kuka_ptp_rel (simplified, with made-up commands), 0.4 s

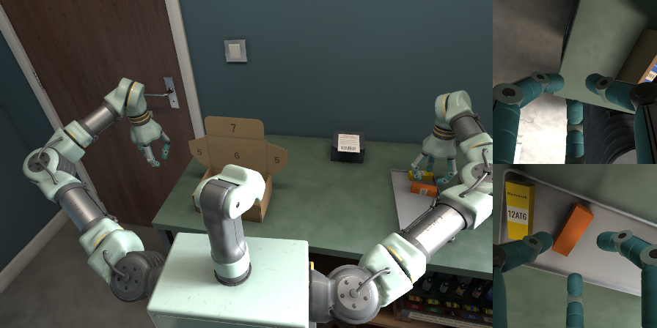R joints 119 55 -116 59 -116 120 -23, 530 -520 904, 0 0 -100, -96 27 0, 51, tips 0 -34 147, 29 17 146, -29 17 147. L joints 127 56 -101 95 -115 130 -54, 464 344 995, 7 -4 -100, 67 -74 8, 26, tips 0 21 146, 18 -11 147, -18 -10 147. Torso joints 174. Base. Camera -300 -118 1580, 78 17 -61, 15 -99 -9

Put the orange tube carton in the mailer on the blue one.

R: PTP_REL {A1 -1.82, A2 0.80, A3 1.06, A4 1.60, A5 0.33, A6 -1.96, A7 2.13}
R: GRIP(51.0)
L: GRIP(25.6)
